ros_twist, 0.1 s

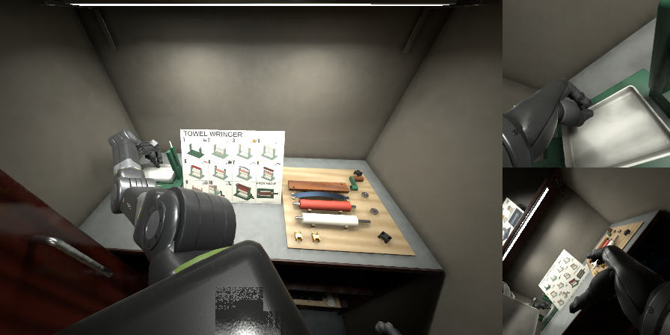R 197 -20 182, -28 96 6, 96 27 3, 96, tips 15 -12 123, 21 106 124, 4 106 125, -13 107 122, -28 104 102. L -97 862 39, 0 -6 -100, -48 -88 5, 0, tips 15 -40 124, 24 -51 126, 6 -51 125, -10 -43 56, -22 -42 51. Base. Head 63 41. Camera 24 79 588, 34 67 -66, 89 -45 0

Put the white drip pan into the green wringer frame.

right_twist: {linear: {x: 0.000, y: 0.000, z: 0.000}, angular: {x: 0.00, y: 0.00, z: 0.00}}
right_gripper: {position: 0.096}
right_thumb: {thumb_x: 0.000, thumb_y: 0.000, thumb_z: 0.000}
right_index: {index_x: 0.000, index_y: 0.000, index_z: 0.000}
right_middle: {middle_x: 0.000, middle_y: 0.000, middle_z: 0.000}
right_ring: {ring_x: 0.000, ring_y: 0.000, ring_z: 0.000}
right_little: {little_x: 0.000, little_y: 0.000, little_z: 0.000}
left_twist: {linear: {x: -0.004, y: 0.008, z: -0.030}, angular: {x: 0.00, y: 0.00, z: 0.00}}
left_gripper: {position: 0.000}
left_thumb: {thumb_x: 0.000, thumb_y: 0.000, thumb_z: 0.000}
left_index: {index_x: 0.000, index_y: 0.000, index_z: 0.000}
left_middle: {middle_x: 0.000, middle_y: 0.000, middle_z: 0.000}
left_ring: {ring_x: 0.000, ring_y: 0.000, ring_z: 0.000}
left_little: {little_x: 0.000, little_y: 0.000, little_z: 0.000}
cmd_vel: {linear: {x: 0.000, y: 0.000}, angular: {z: 0.00}}
head: {pan: 0.00, tilt: 0.00}
